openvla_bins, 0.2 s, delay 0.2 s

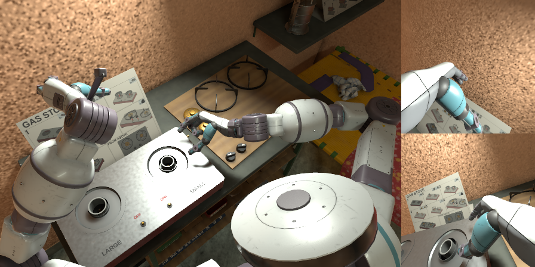R -48 20 1083, -75 60 28, -40 -75 53, 53, tips 21 8 153, 21 108 155, 9 54 92. L -332 -127 830, 2 -28 96, 98 18 3, 119, tips 21 13 152, 30 -130 154, 6 -130 154. Camera 1013, 2 -59 -81

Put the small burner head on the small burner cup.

151 113 150 129 147 146 114 128 128 128 128 128 128 128 128 129 128 128 128 128 128 128 255 128 128 128 128 128 128 128 128 128
